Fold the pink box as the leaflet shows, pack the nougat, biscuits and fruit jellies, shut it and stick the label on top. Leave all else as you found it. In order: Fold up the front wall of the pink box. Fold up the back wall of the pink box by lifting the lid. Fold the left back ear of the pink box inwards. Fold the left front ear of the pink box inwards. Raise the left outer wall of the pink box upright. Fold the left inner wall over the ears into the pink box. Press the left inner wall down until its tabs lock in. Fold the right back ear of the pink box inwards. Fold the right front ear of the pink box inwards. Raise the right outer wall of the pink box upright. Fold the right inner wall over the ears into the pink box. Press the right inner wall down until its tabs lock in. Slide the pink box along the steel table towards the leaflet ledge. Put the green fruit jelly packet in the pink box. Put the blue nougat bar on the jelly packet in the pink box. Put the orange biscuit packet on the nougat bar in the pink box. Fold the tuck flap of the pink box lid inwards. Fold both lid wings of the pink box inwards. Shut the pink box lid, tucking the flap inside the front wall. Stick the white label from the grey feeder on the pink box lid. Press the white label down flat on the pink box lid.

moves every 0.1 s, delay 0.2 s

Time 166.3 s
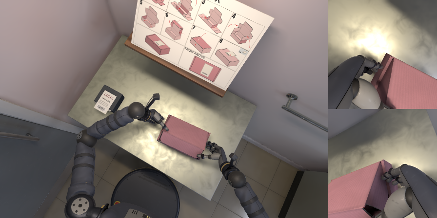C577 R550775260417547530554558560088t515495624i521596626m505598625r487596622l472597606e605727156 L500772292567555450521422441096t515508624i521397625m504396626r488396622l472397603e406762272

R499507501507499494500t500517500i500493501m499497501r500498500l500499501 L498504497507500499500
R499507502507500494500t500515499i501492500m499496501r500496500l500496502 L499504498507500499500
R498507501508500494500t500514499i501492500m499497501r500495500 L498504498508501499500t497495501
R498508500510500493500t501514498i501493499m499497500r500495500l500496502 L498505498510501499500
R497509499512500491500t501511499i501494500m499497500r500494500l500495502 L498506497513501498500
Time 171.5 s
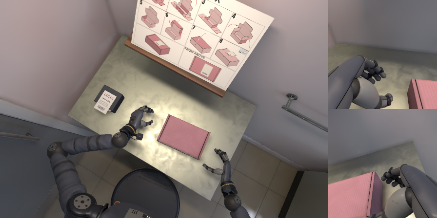C577 R559777249434553554566505575080t515499624i521594626m504595625r487594622l472595607e602729133 L479779306561577520500525403032t515476625i521429625m504428625r488429622l473425609e371760256

L463500517517500506500t500496499i500502500m499500500
L461502502516501505500t500500499i500501500
L459503486514501505500t500499500m500501500
L458504474513500505500t500501500
L457504468513500504500
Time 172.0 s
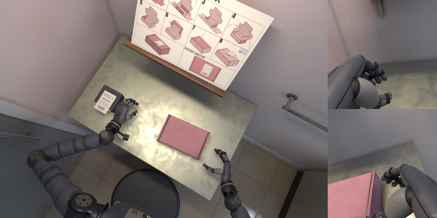C577 R559777249434553554566505575080t515499624i521594626m504595625r487594622l472595607e602729133 L458779312553573542494553415027t515474624i521433625m504431625r488432622l473430609e355748244

L458505465513501504500
L458505465513501505500
L458505471513501505500
L457505479514501504500
L456506493515501504500
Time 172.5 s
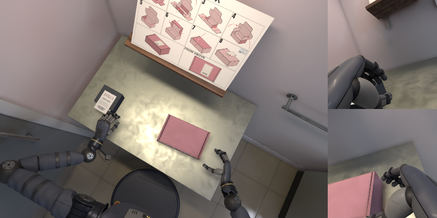C577 R559777248434553554566505575080t515499624i521594626m504595625r487594622l472595607e602729133 L434781295548565559487571431026t515474624i521433625m504432625r488432622l473430609e345720236

L457507508516501505500
L462509519516500506500
L469510524514500505500
L480508523510500503500
L491505518506500502500
